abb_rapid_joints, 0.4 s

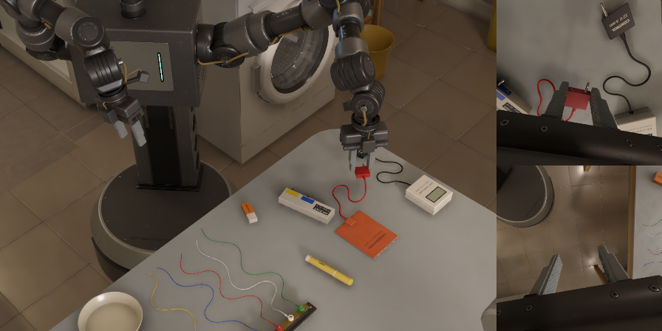R joints 146 -4 -121 92 -34 51 -123, 459 64 167, 1 19 -98, 56 81 17, 58. L joints -14 125 0 92 -67 32 117, 412 631 55, 8 0 -100, -23 97 -1, 34. Torso joints 503. Camera 1789 487 1402, -71 -7 -70, -8 100 -2
T_ROB_R: MoveAbsJ [146.1,-3.8,-121.5,91.5,-33.5,51.4,-122.7], vmax, fine, tool0;
T_ROB_R: g_MoveTo 57.6;
T_ROB_L: MoveAbsJ [-13.8,124.6,0.1,91.7,-67.2,31.9,117.2], vmax, fine, tool0;
T_ROB_L: g_MoveTo 34.1;
Set_torso [503.1];

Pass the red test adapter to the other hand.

T_ROB_R: MoveAbsJ [135.8,-0.2,-108.7,92.2,-38.3,37.3,-83.5], vmax, fine, tool0;
T_ROB_L: MoveAbsJ [-7.6,125.1,1.0,98.0,-64.0,32.4,103.3], vmax, fine, tool0;
T_ROB_L: g_MoveTo 16.5;
